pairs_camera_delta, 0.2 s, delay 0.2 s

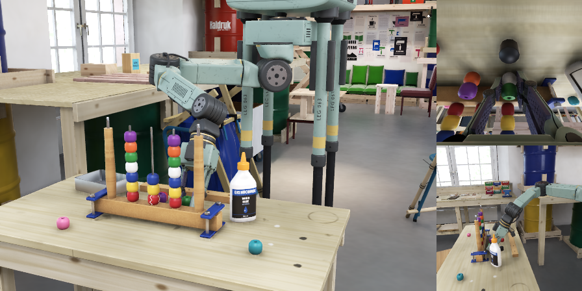R -72 141 1108, -20 94 -29, 92 8 -37, 26. Camera 414, 0 -97 -23

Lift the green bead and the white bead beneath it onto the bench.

position x=+0 y=+5 z=+2 rotation rx=+0.5 ry=+0.0 rz=+0.1 grip=+14
